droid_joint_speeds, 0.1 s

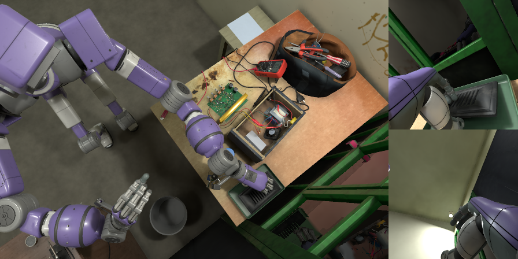R joints 119 18 -85 70 -128 -66 -112, 560 102 377, -30 91 28, 26 -21 94, 52, tips 14 14 124, 21 80 126, 4 80 125, -12 81 122. L joints 89 28 -25 61 0 -59 45, 771 400 30, 30 20 -93, -78 -51 -36, 36, tips 15 -18 124, 21 -69 126, 4 -70 125, -12 -70 122. Torso joints 224. Camera 648 189 1001, -19 14 -97, 57 82 1

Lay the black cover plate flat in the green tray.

[0.00, -0.01, 0.00, -0.01, 0.00, 0.00, 0.01, 0.46, 0.000, 0.000, 0.000, 0.000, 0.000, 0.000, 0.000, 0.000, 0.000, 0.000, 0.000, 0.000, -0.06, 0.04, 0.02, 0.10, 0.02, -0.04, 0.00, 0.50, 0.003, 0.020, 0.003, -0.002, -0.017, 0.000, 0.004, -0.015, -0.001, 0.000, -0.017, 0.000, 0.000]
